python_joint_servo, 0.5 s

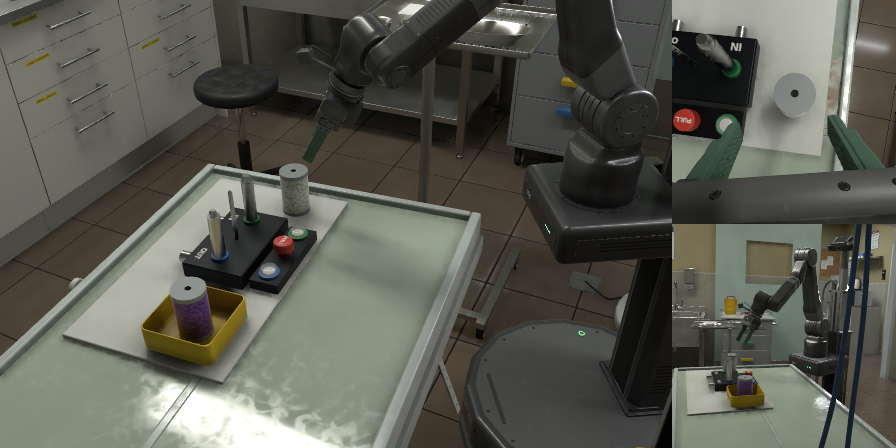R joints -11 31 94 -22 32 42, 623 8 169, 45 -11 -89, -24 -97 0, 80. Torso joints 455. Camera 633 1154 783, -3 -82 -57, -100 6 -4
arm.servo_j([-0.201, 0.539, 1.641, -0.389, 0.551, 0.734])
arm.gripper.move(0.080)
torso.move(0.455)

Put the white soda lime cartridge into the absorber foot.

arm.servo_j([-0.174, 0.572, 1.695, -0.440, 0.468, 0.786])
